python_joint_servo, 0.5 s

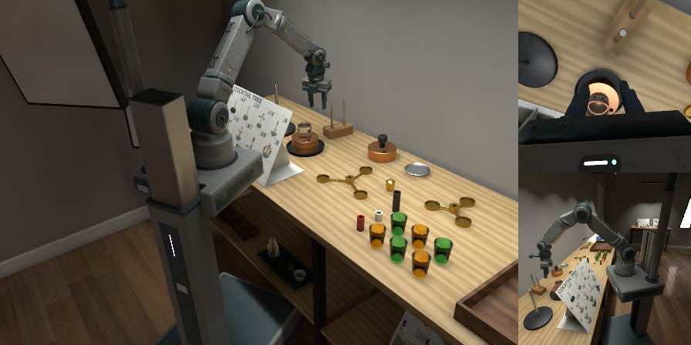R joints -1 42 -20 93 24 42 -31, 633 -114 174, 13 2 -99, 2 -100 -2, 46. Torso joints 613. Base. Camera -998 -923 923, 71 50 -50, 53 -84 -8
arm.servo_j([-0.022, 0.736, -0.344, 1.618, 0.424, 0.737, -0.549])
arm.gripper.move(0.046)
torso.move(0.613)
base.move(0.000, 0.000, 0.000)

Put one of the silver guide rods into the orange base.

arm.servo_j([-0.025, 0.925, -0.443, 1.195, 0.393, 1.100, -0.230])
